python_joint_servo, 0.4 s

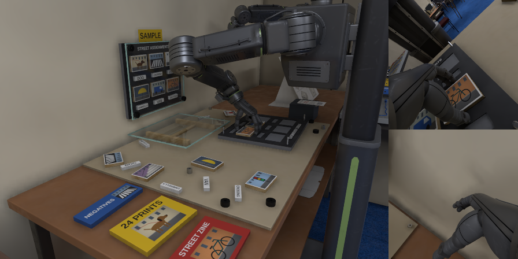R joints 126 65 -118 109 79 -63 46, 543 -300 293, 0 0 -100, 100 0 0, 81, tips 13 -11 103, 20 89 104, 5 90 105, -8 34 56, -18 32 51. L joints 82 24 -114 114 111 -68 -97, 262 47 39, 0 0 -100, 100 5 0, 63, tips 12 -1 104, 20 -77 106, 6 -76 105, -9 -35 47, -18 -35 43. Torso joints 724. Base. Camera -119 1017 394, 51 -80 -32, -85 -53 -2
right.servo_j([2.193, 1.135, -2.055, 1.896, 1.384, -1.099, 0.809])
right.gripper.move(0.081)
right.move_thumb(0.013, -0.011, 0.103)
right.move_index(0.020, 0.089, 0.104)
right.move_middle(0.005, 0.090, 0.105)
right.move_ring(-0.008, 0.034, 0.056)
right.move_little(-0.018, 0.032, 0.051)
left.servo_j([1.430, 0.412, -1.995, 1.995, 1.930, -1.186, -1.685])
left.gripper.move(0.063)
left.move_thumb(0.012, -0.001, 0.104)
left.move_index(0.020, -0.077, 0.106)
left.move_middle(0.006, -0.076, 0.105)
left.move_ring(-0.009, -0.035, 0.047)
left.move_little(-0.018, -0.035, 0.043)
torso.move(0.724)
base.move(0.000, 0.000, 0.000)

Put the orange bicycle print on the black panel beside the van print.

right.move_thumb(0.013, -0.010, 0.103)
right.move_ring(-0.009, 0.034, 0.056)
right.move_little(-0.017, 0.032, 0.051)
left.servo_j([1.455, 0.422, -1.975, 2.024, 1.951, -1.201, -1.667])
left.gripper.move(0.064)
left.move_index(0.020, -0.076, 0.106)
left.move_middle(0.006, -0.079, 0.105)
